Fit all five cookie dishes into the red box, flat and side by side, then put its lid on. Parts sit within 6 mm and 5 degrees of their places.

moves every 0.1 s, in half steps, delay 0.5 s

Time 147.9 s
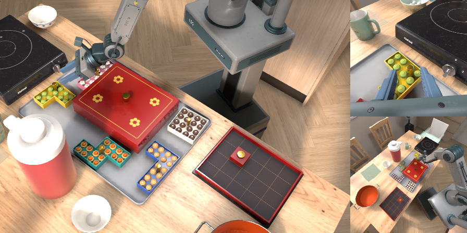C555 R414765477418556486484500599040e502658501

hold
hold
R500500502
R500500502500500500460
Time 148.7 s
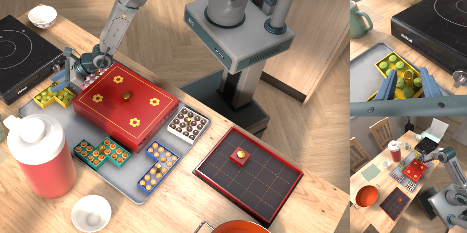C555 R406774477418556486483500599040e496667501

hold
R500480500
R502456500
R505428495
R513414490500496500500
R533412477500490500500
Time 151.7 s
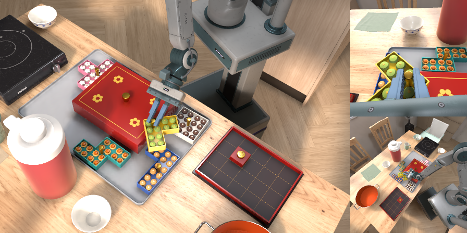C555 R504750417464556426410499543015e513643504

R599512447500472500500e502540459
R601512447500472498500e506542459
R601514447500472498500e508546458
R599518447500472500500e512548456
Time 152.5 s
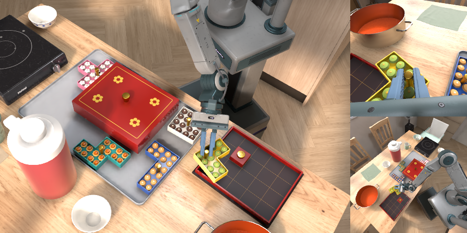C555 R544755394494556417400499506015e513657490

R519522489500494500500e490538489
R506512497
R500506500
hold
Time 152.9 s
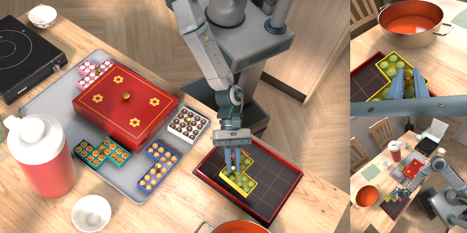C555 R564759383510556418401499487015e517667480

hold
hold
R495502497e492510501
R491506491502500498500e486520502
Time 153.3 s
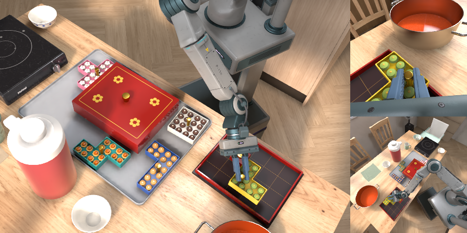C555 R570764379515556419402499481015e516675477

R491510493e484524502
R496514499e486528500
R500522502e484540498
R500528500e482548499
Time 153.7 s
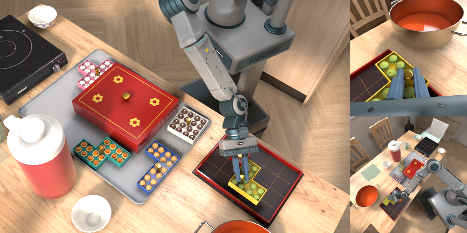C555 R570764379515556419402499481015e516675477

R500530500e480552501
R500528502e486544500
R500518502e488534502
R500510500e490522503
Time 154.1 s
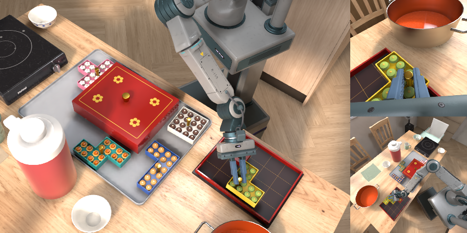C555 R569768378516557419402500481015e512682477

hold
hold
hold
R500502500500500500525
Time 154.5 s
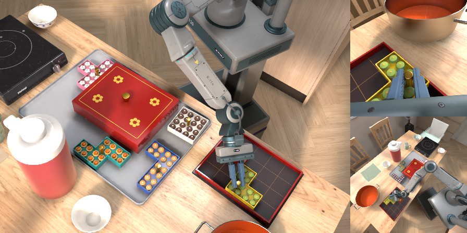C555 R569774378516557419402500481015e509691477

hold
R500500500
hold
R498488502
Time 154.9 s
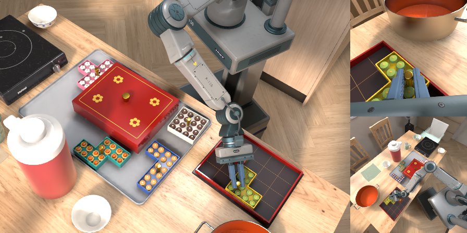C555 R569774378516556419402500481015e508692477

R496468503
R479454507e481468523
R450450515500496500500e450484548
R421462524500494500500e425508570
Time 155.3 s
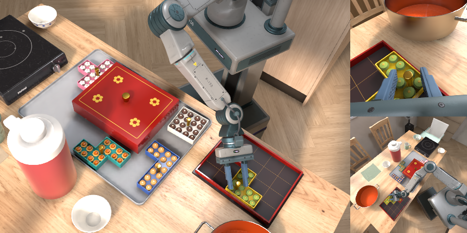C555 R569774378516556419402500481040e508692477

R401474529500494500500e419518583
R393488532500492498500e426522586
R392494532500492498500e438510584
R392498534500492500500e451502576
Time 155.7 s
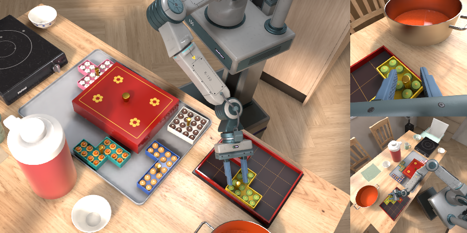C555 R566768380516557419402500481040e507688479

R392500534500492500500
R390502532500492500500
R392502532500492500500
R392504532500492500500
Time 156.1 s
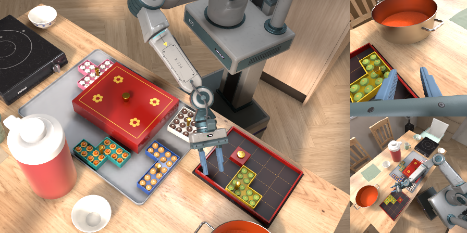C555 R545763386520557420403500476040e491690496

R392504534500492500500
R392504534500492500500
R392506534500492500500e505474509
R392508534500494500500e508480499
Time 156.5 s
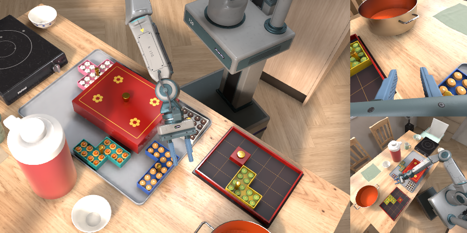C555 R519763394525557422405500469040e483685512

R393504532500494500500e504492497
R393506532500492500500e498508498
R392508534500492500500e499516490
R399508531500492500500e498526486
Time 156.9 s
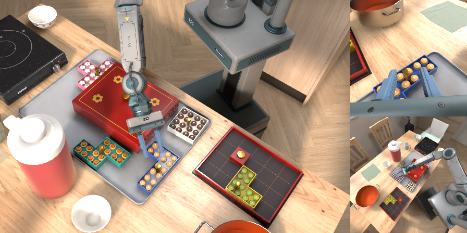C555 R495764402530557423407500464040e483678517

R413506525500494500500e498530488
R432506520500496500500e498528488
R456502515e501516490
R477502507500498502500e503508490
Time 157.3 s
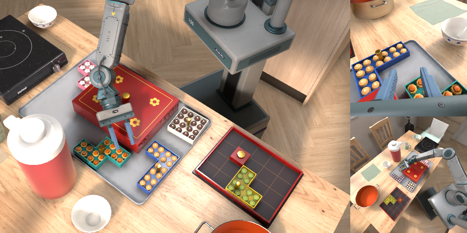C555 R475765408534556425409500459040e483678516

R490500503
hold
hold
R504516489
